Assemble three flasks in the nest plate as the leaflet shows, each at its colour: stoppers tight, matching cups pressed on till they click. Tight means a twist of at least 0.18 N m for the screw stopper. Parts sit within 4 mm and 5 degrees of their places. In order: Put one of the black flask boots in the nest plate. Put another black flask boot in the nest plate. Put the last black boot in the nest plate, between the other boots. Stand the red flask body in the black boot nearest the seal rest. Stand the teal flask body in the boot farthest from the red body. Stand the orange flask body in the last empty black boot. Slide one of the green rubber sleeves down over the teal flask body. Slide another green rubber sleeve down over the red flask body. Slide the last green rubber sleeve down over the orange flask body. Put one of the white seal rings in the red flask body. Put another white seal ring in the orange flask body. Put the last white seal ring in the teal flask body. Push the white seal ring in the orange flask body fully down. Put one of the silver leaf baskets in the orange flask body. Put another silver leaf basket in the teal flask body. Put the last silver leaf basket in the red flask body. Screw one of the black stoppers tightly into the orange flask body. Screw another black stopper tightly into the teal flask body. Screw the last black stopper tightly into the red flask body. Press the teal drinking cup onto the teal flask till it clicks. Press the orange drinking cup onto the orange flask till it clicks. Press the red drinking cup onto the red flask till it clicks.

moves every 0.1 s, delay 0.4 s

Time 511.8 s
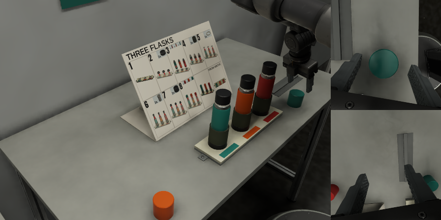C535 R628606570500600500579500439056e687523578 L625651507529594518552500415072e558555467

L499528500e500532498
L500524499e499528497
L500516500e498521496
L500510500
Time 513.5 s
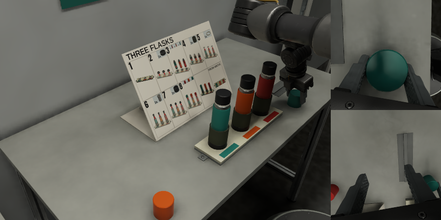C535 R628606570500600500579500439056e687522579 L625665507529594518552500414052e557572465

L479449481
L478449481
L477451481
L477451480
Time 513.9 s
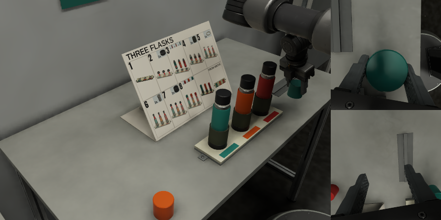C535 R628606570500600500579500439056e687522579 L620647502529594518552500415052e549557460

L476451479
L474453477e480462462
L471459475e480467458
L466470470e476477452
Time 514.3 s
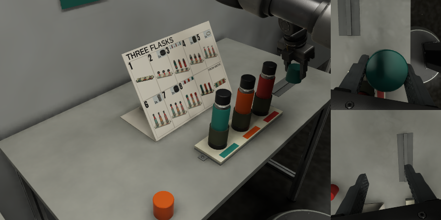C535 R628606570500600500579500439056e687522579 L610625494529594518552501415052e540541450

L460482466e474490448
L457493463e473497444
L455498462e475503442
L456501461e478505440
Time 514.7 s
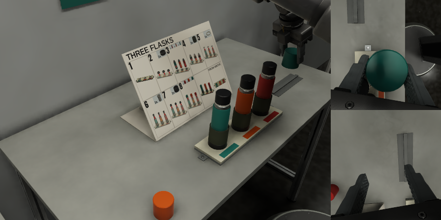C535 R628606570500600500579500439056e687522579 L598608484529594518552501415052e532528433

L456501462e482507440
L456501462e487506440
L456501462e491506440
L456501462e495506441
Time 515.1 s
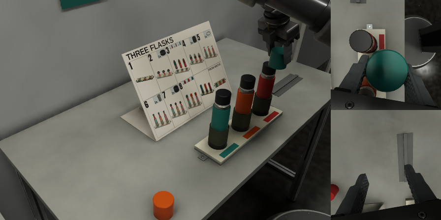C535 R628606570500600500579500439056e687522579 L583606471529594518552500415052e521529410

L456501462e499507443
L457501463e502507447
L458501464e505506453
L463500469
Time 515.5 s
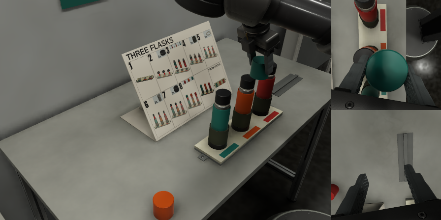C535 R628606570500600500579500439056e687522579 L565607456529594518552500414052e517532385

L470500475
L483500485
L494500495
hold
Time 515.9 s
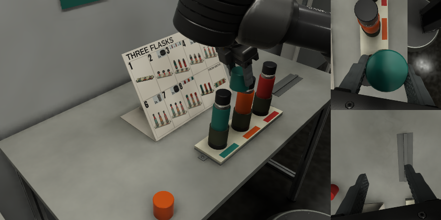C535 R628606569500600500579500439056e687522579 L547607439530594518552500414052e519534366

hold
hold
L500502511
L500504522
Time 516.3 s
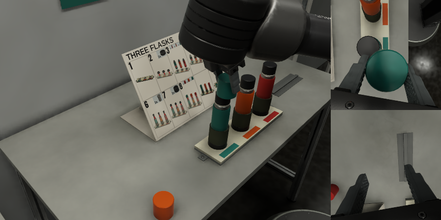C535 R628606570500600500579500439056e687522579 L542607436529594518552500414052e520535362

L501505525
L501506521
L500507513
L500507506
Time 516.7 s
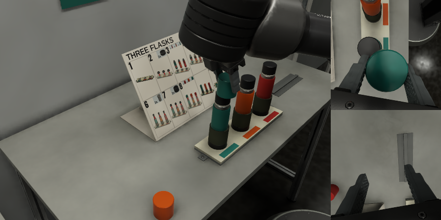C535 R628606569500600500579500439056e687522579 L542608439529594517552500414052e518535366

L500507501
L500507500
L500507500
L500507500
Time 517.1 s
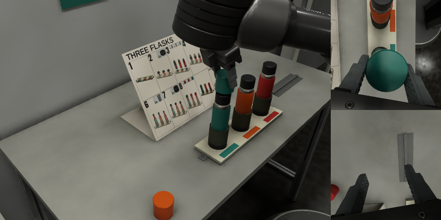C535 R628606570500600500579500439056e686522579 L543611446529594517552500414052e517536372

hold
hold
L500500500
hold
